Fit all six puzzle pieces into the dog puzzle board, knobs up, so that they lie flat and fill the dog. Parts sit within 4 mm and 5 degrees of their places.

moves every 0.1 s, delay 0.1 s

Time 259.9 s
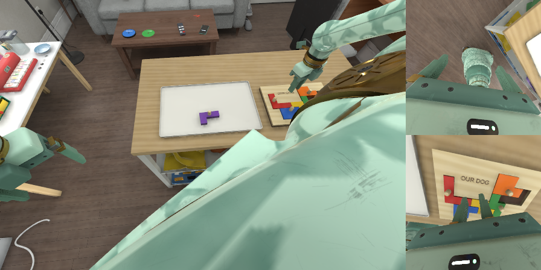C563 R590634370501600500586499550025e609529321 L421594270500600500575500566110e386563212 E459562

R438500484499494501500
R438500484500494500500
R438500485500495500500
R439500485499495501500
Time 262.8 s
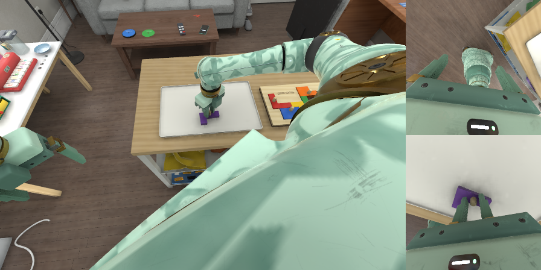C563 R509647349500600499571500571025e576568339 L421594270500600500575500566110e386563212 E459562

R500499499500500500475
hold
hold
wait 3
R500495500
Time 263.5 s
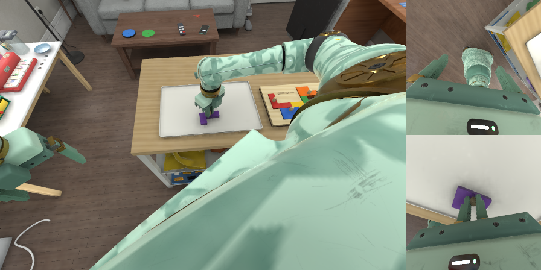C563 R509646349500600499571500571012e576568339 L421594270500600500575500566110e386563212 E459562

R501490500
R501484500
R502479500500501500500
R509478501500507500500
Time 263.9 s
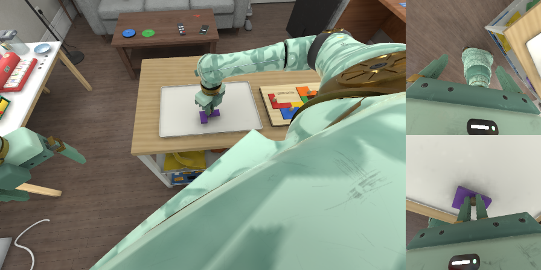C563 R509642349500600499571500570012e578565340 L421594270500600500575500566110e386563212 E459562

R519480503500515500500
R534484506500526500500
R547490508499536500500
R555495509499542500500
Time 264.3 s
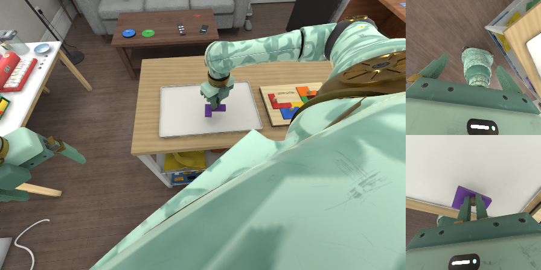C563 R517634351500600500585500553012e585559338 L421594270500600500575500566110e386563212 E459562

R557498510500543500500
R558500510500544499500
R559500510500545499500
R559500511500545500500
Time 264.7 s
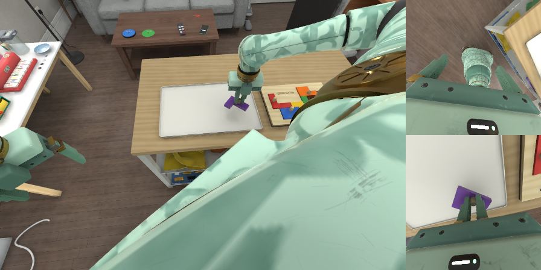C563 R541633355500600499600500492012e600545331 L421594270500600500575500566110e386563212 E459562

R559500511500544500500
R558499510500544500500
R558499510500544499500
R559499510500544499500
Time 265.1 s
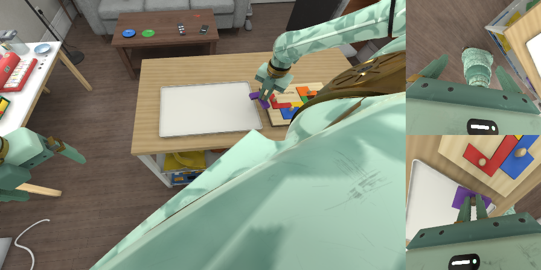C563 R569633360500600499567499426012e608529322 L421594270500600500575500566110e386563212 E459562

R559500511501544500500e506488490
R559500511501545500500e506491490
R558499510500544499500
R559499511500545499500
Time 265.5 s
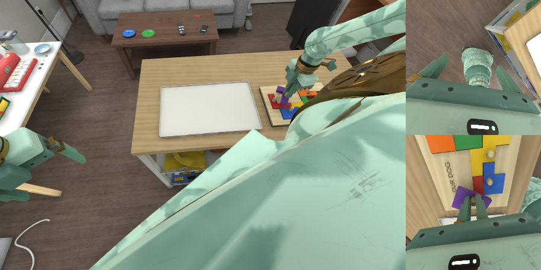C563 R594634365500600499507499400012e610526318 L421595270500600500575500566110e386563212 E459562

R558500511500544499500
R557501510501542500500
R552501509501539500500
R539502507500530499500
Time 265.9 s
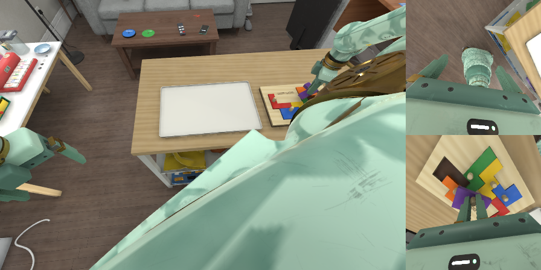C563 R619634370500600499445499416012e610529319 L421595270500600500575500566110e386563212 E459562

R526505504500520499500
R513508502500510499500
R504510500
R500510499
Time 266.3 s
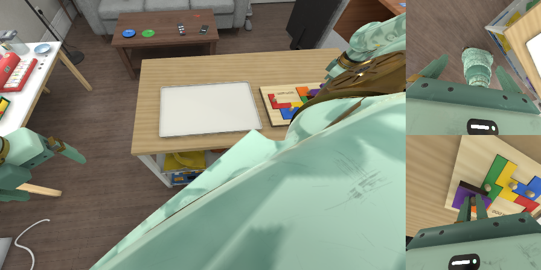C563 R628637371500600499425500434012e609533322 L421595270500600500575500566110e386563212 E459562

R500508500
R499505500
R500503500
hold
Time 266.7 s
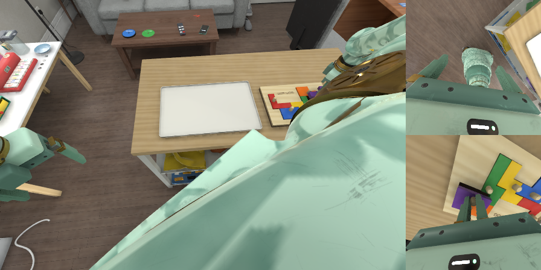C563 R628640371501600499425500433012e608536323 L421595270500600500575500566110e386563212 E459562

hold
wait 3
R500501498
R500502497
R500503498
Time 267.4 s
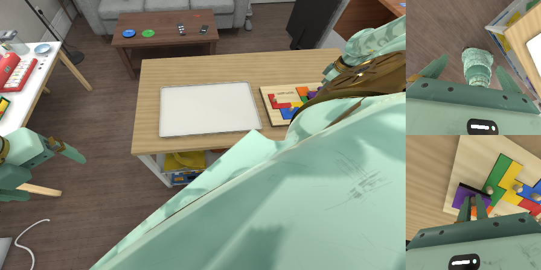C563 R628641371501600499426500433012e608536323 L421595270500600500575500566110e386563212 E459562

R500504499
R500505500
R500505500
R500506500
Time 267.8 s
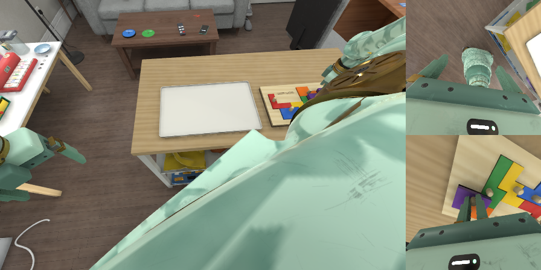C563 R628642371500600499426500433012e608537323 L421595270500600500575500566110e386563212 E459562

R501507500
R500507500
R500505499
R500503499
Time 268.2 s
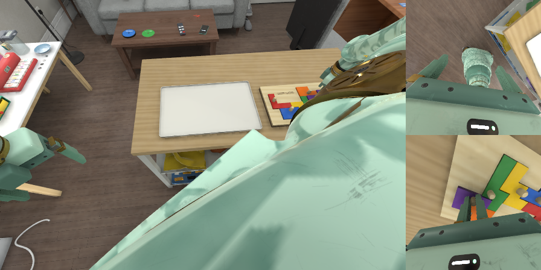C563 R628646371500600499426500433012e607540324 L421595270500600500575500566110e386563212 E459562

hold
hold
R501501500500500500513
hold
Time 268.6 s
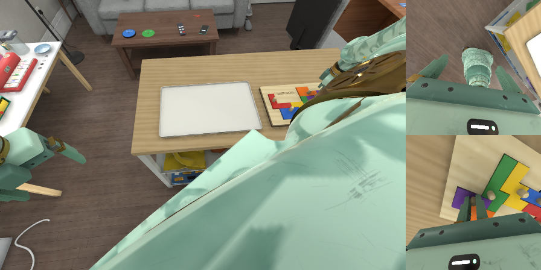C563 R628646371500600499425499433024e607540324 L421595270500600500575500566110e386563212 E459562

hold
hold
R500499500
R500496500
R500491499
